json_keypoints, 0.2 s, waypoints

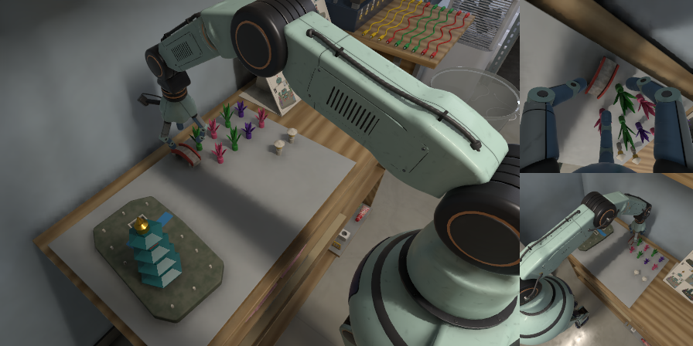R 682 -67 850, 8 -4 -100, -2 -100 4, 65, tips 0 -41 146, 35 20 147, -35 20 147. Base. Camera 73 374 1516, 40 -52 -75, -79 -61 0
{"arm": {"points": [672.8, -62.4, 969.3, 682.9, -24.7, 848.1, 681.3, -110.0, 851.5], "thumb": [0.0, -40.8, 146.4], "index": [35.4, 20.0, 146.7], "middle": [-35.1, 20.4, 146.8]}, "base": [0.0, 0.0, 0.000]}

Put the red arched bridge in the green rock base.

{"arm": {"points": [673.1, -62.8, 961.3, 683.3, -25.0, 840.1, 681.7, -110.4, 843.5], "thumb": [0.0, -41.1, 146.2], "index": [35.4, 20.0, 146.6], "middle": [-35.3, 20.4, 146.7]}}
